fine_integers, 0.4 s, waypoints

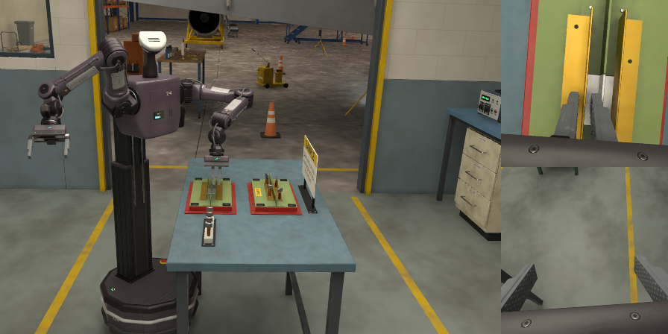R 227 -673 315, 59 -54 -60, -67 -74 1, 110. L 455 1 73, 21 -27 -94, -79 -62 0, 13. Base. Camera 1780 -1650 853, -54 78 -31, 82 58 3
22703,-67262,31484,23793,-9007,11880,11000,45541,108,7349,26502,-12925,4743,1259,0,0,0

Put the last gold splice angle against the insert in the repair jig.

22685,-67264,31484,23782,-9004,11896,11000,44026,-1084,8846,26513,-12933,4727,1259,0,-10,-1
